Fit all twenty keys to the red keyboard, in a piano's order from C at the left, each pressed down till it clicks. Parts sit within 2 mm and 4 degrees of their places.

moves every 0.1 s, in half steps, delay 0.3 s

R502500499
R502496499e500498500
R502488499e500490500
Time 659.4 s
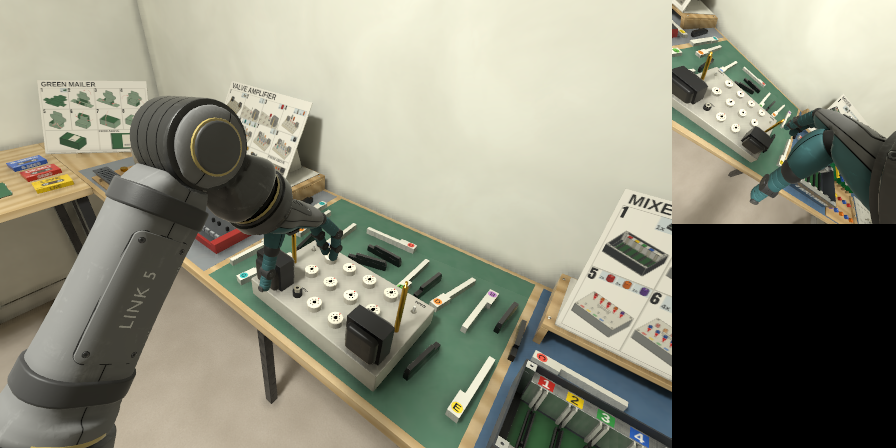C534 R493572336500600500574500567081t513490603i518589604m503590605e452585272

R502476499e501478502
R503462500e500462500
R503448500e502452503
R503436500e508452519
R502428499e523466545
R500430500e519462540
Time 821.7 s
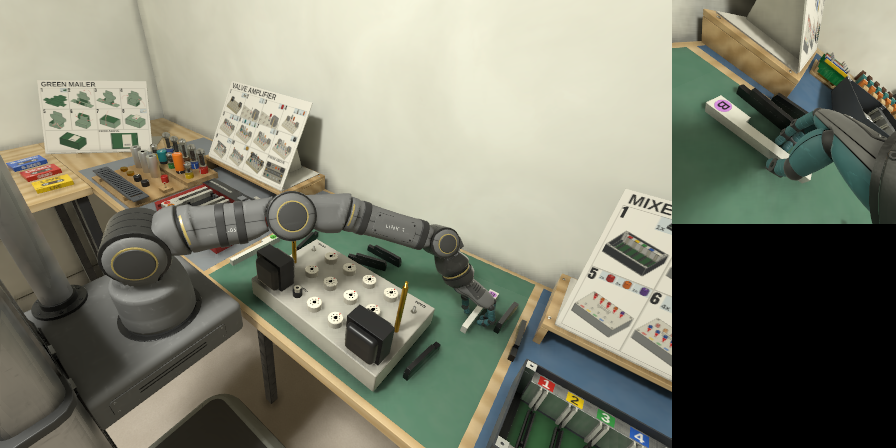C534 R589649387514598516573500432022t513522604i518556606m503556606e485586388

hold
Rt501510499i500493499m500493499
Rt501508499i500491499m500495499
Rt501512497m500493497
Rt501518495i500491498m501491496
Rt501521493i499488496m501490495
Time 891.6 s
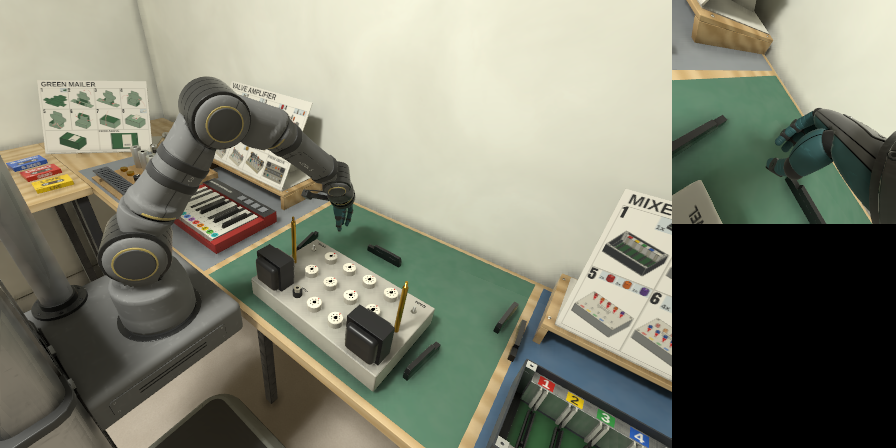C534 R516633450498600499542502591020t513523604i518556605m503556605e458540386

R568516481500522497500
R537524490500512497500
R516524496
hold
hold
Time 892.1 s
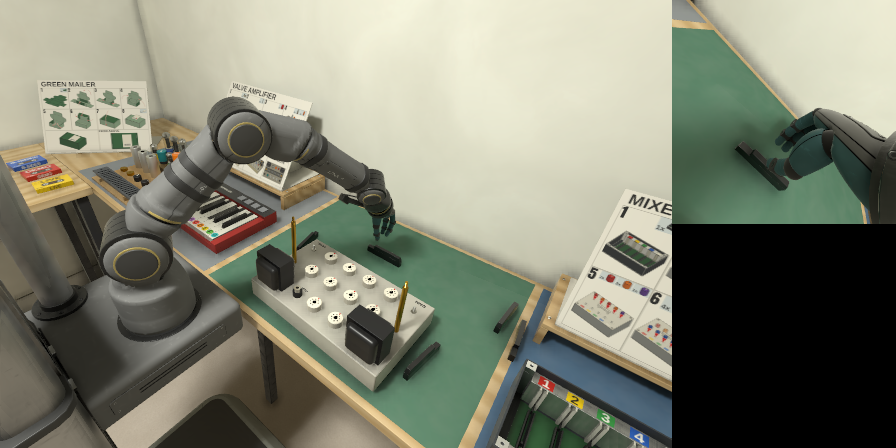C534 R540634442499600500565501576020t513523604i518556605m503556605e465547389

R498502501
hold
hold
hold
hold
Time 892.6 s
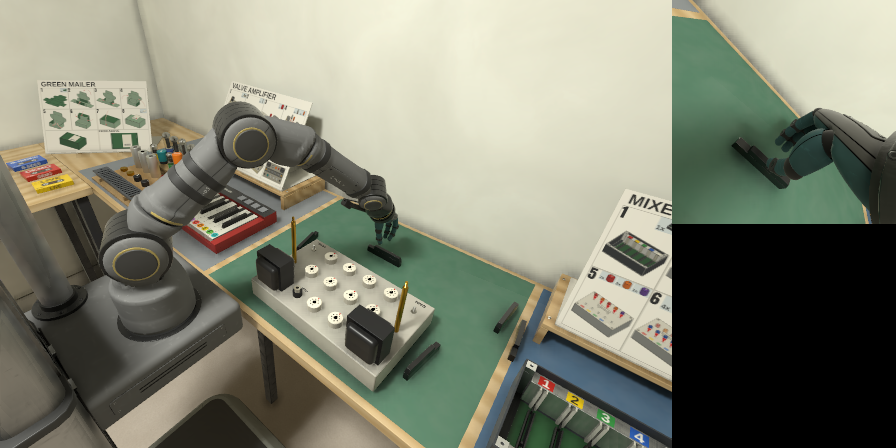C534 R541637442500600500566500575020t513523604i518556605m503556605e467549389

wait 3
R500500500
hold
hold
R500518500
R502534499
R503546500
R503546500
R502536499
R500526500
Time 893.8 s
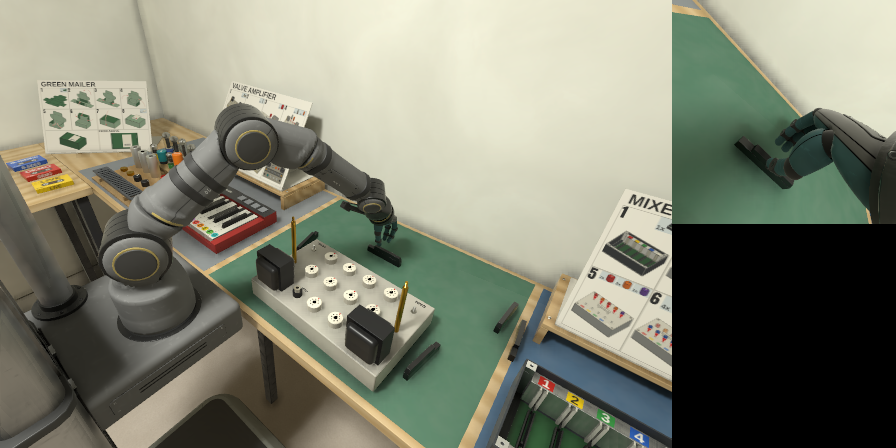C534 R541639442500600500566500575020t513523604i518556605m503556605e468550389

R500516500
hold
hold
hold
hold
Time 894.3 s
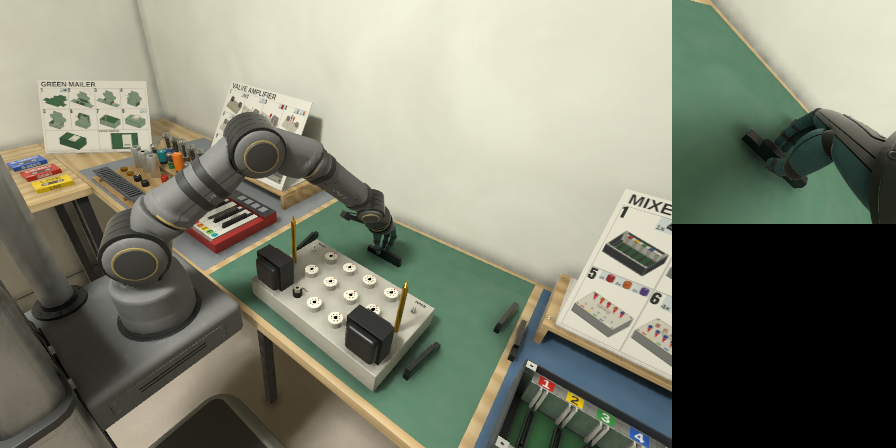C534 R541646442500600500566500575020t513523604i518556605m503556605e471553389

Rt501512499i500492499m500493500
Rt501513499i500490498
Rt501513499i500490498m500492500
Rt501511498i500490497m500495500
Rt502518495i500489497m500492499
Rt502522492i499489496m500490497
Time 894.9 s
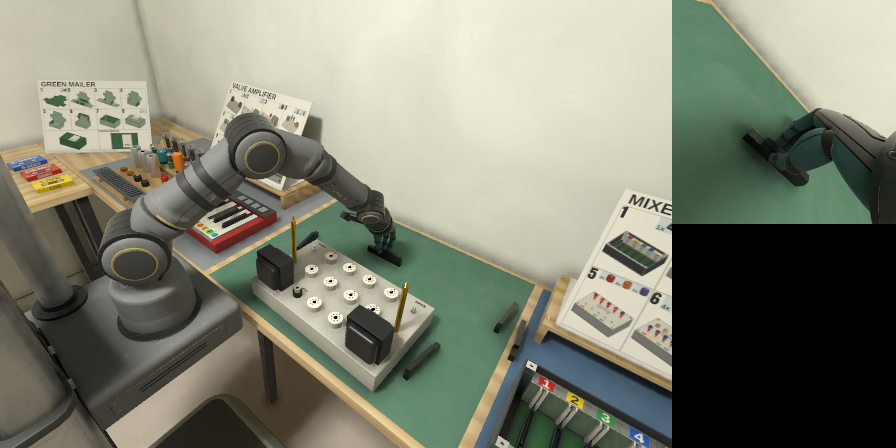C534 R541646442500600500566500575008t513530604i518550605m503551606e471554389

Rt502523491
Rt502524490
Rt502525489
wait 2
R500490500
R498472501
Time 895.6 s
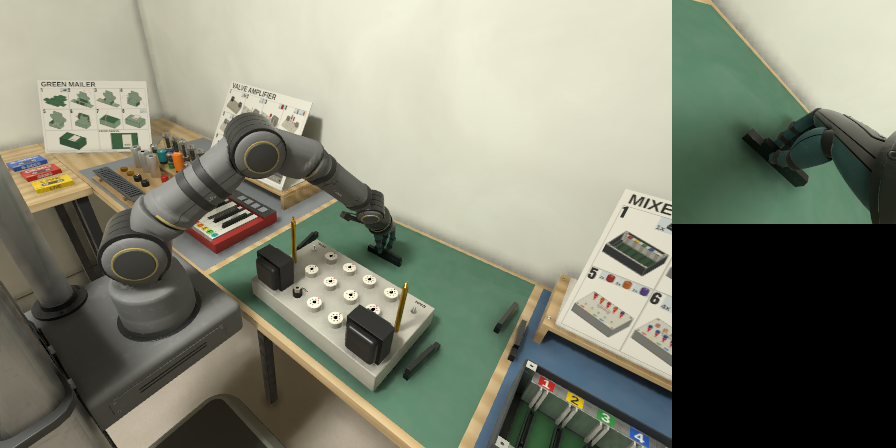C534 R541646442500600500566500575005t513532605i518549605m502549607e471553389

R490426503500504500500
R474380509500510500500
R439336522500522500500
R403318533498536501500
R373342542500548500500
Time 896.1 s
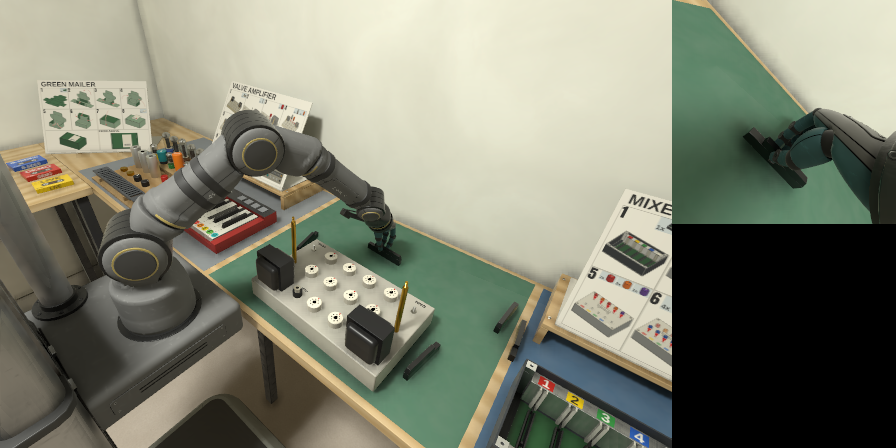C534 R541644442500600500566500575005t513532605i518550606m502549608e469552389

R355380545500556500500
R347424548501560502500
R341458550501564502500
R336478553500566500500
R324492557500570500500
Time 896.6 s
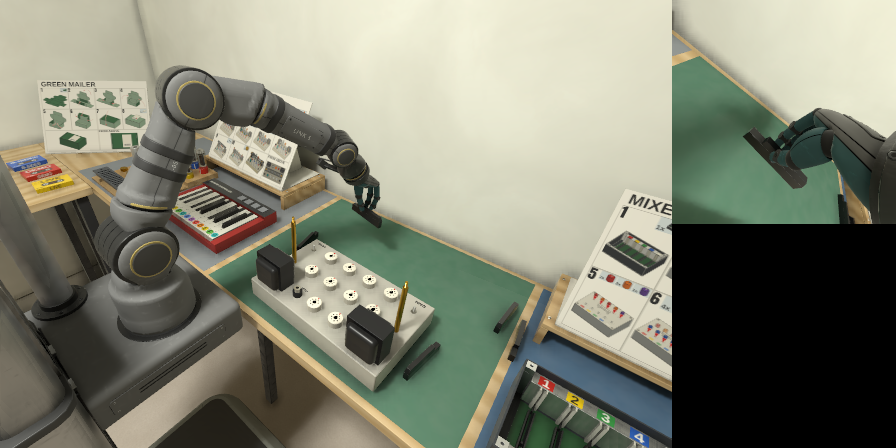C534 R524614448500600499581500559005t513532605i518550606m502550608e443535393

R315494561499574498500
R305496564499576498500
R301496566498578497500
R299498566499578498500
R296500565499580498500
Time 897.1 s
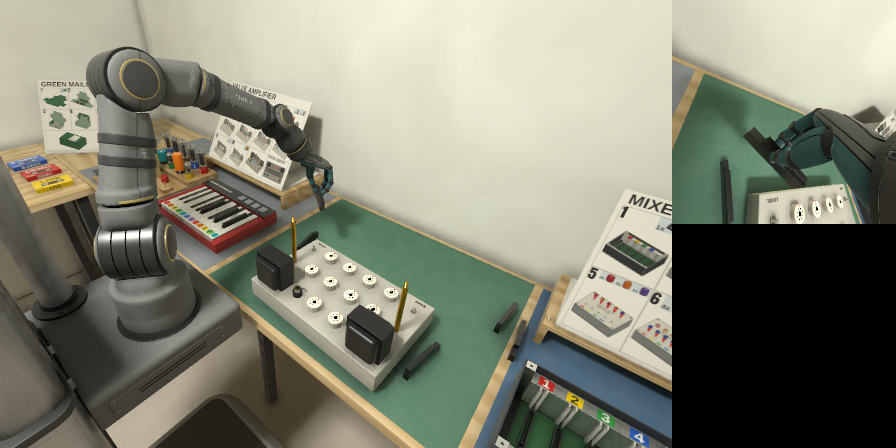C534 R492609458498600500598502520005t513532605i518550606m502550608e422532394

R296500565500578500500
R297506564498576501500
R314528557498568501500
R340556548498558504500
R386598533500542503500
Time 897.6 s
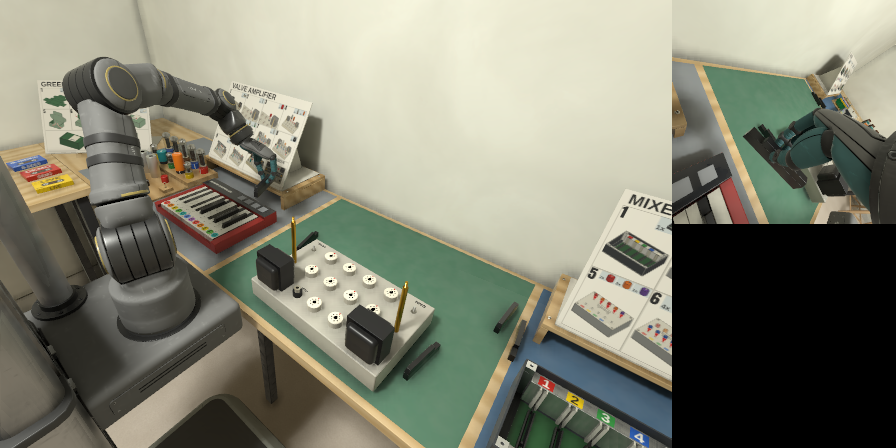C534 R454608471500600501595501469005t513532605i518550606m502550608e406539404

R429624521500528503500
R463620510
R484592504
R496552501
R500526500
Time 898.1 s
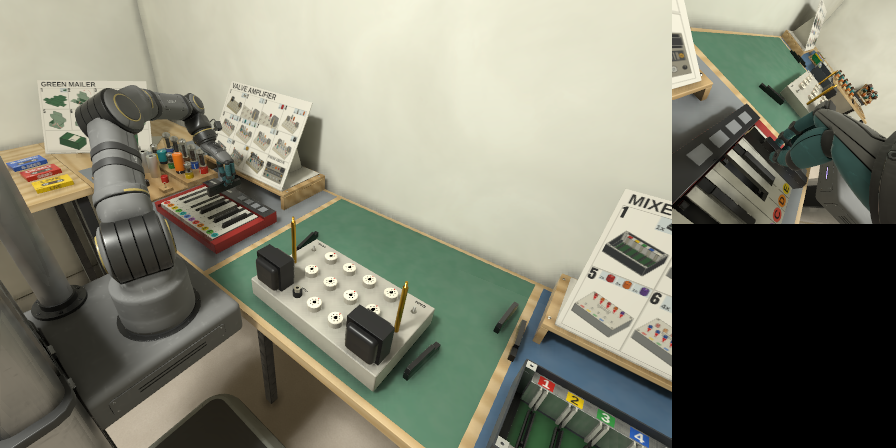C534 R426619480500600501578501437005t513532605i518550606m502550608e397555418

R502508499
hold
hold
hold
hold
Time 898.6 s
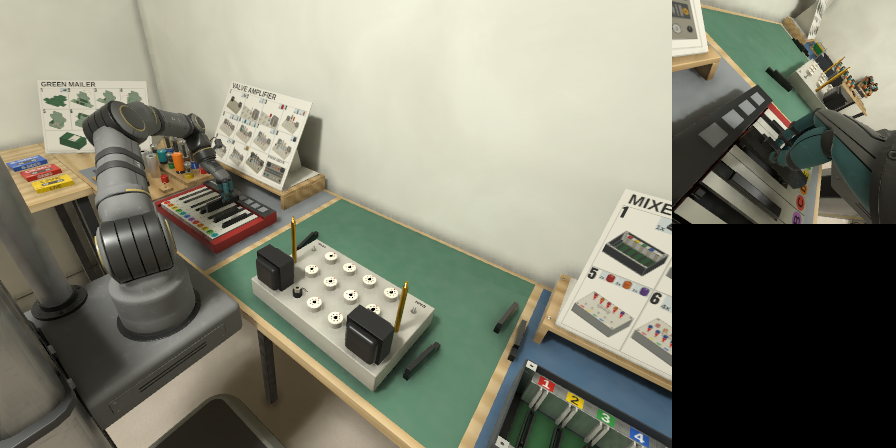C534 R424631481499600501576501435005t513532605i518550606m502550608e396560421

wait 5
R504498499
hold
hold
R502506499497496500500
R499512498494492499500
R497520500493490497500
R499522498493490497500
R500524500
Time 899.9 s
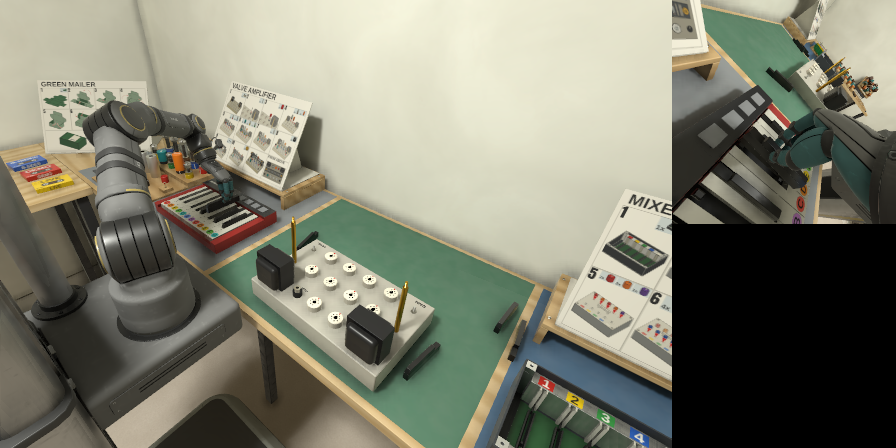C534 R424631481499600501576501435005t513532605i518550606m502550608e396560421

R502522499
R502520499
R502516499
R502512499
R502508499
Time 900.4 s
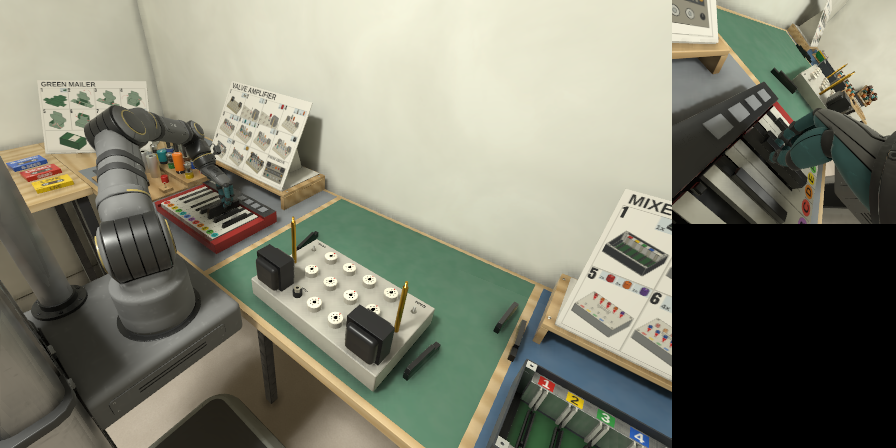C534 R423636481500600497580498440005t513532605i518550606m502550608e395563422

hold
R502502499
hold
hold
hold
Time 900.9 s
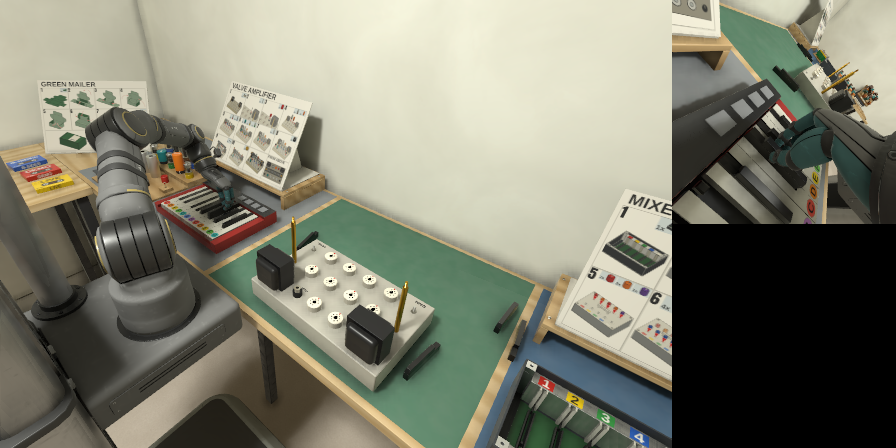C534 R423638480500600497580498440005t513532605i518550606m502550608e395564422

Rt499505498i499491497m501493497
Rt500502499i500497499m500497499
Rt500501500i500501500m500501500
Rt500501499i500503500m500502500
Rt500500499i500503500m500503500
Rt500499500i500503500m500503500
Rt500494500i500505500m500506499
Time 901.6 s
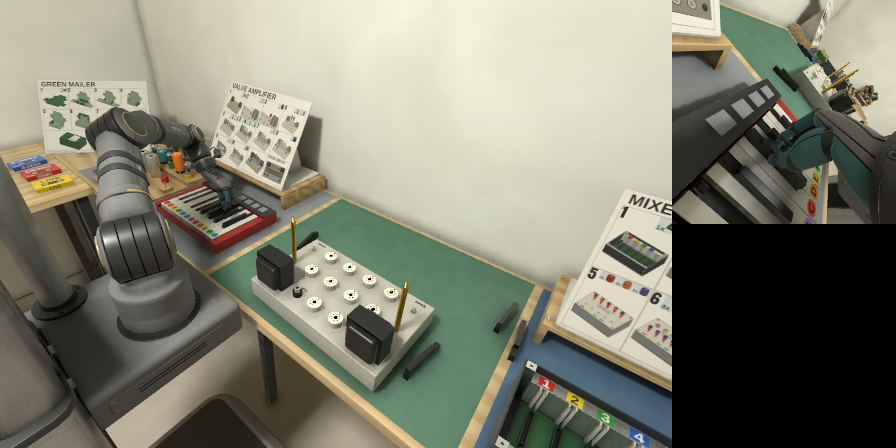C534 R423638480500600497580498440008t513529606i518550605m502549607e395564422

Rt500494500i500505500
Ri500502500m501502499
Ri500499500m501499499
Ri500498500
Ri500498500
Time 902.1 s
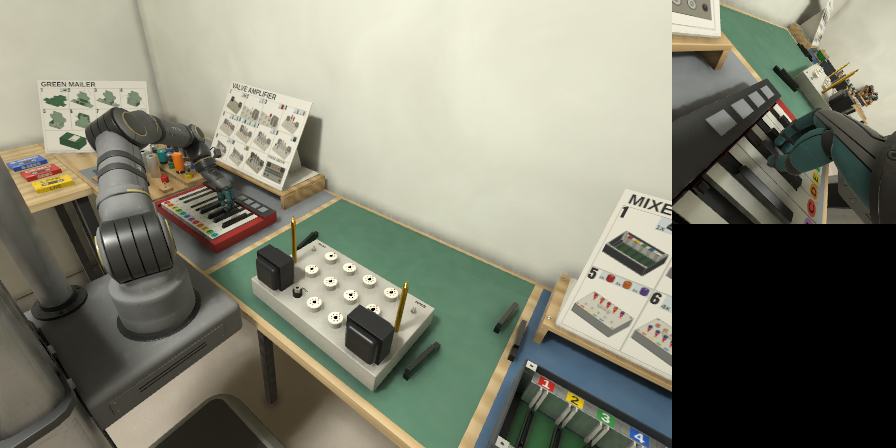C534 R423638480500600497580498440018t513526605i518556605m502556607e395564422

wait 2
R502498499
R502486499502502503500
R500472500505502504500
R493470500510504510500
R485478503515506514500
R482494503515506514500
